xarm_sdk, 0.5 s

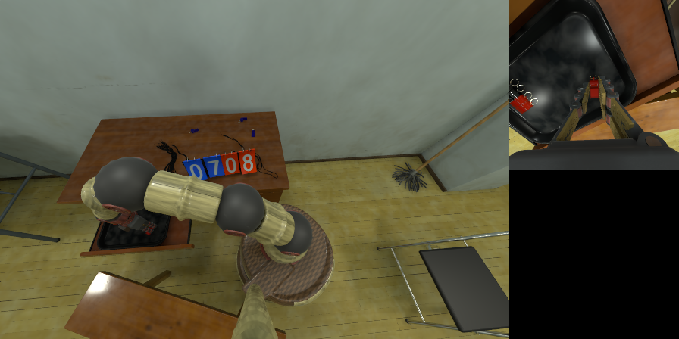R 505 450 44, -1 -1 -100, -90 -43 1, 19. Base. Camera 30 156 937, 39 -32 -86, -63 -78 1
arm.set_servo_cartesian([505.3, 449.9, 44.2, 179.5, -0.2, -64.5])
arm.set_gripper_position(124)
base.move(0.0, 0.0, 0.0)

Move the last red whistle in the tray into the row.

arm.set_servo_cartesian([545.4, 518.0, 63.4, 192.2, -6.9, -95.7])
arm.set_gripper_position(93)
base.move(0.1, 0.0, 0.0)
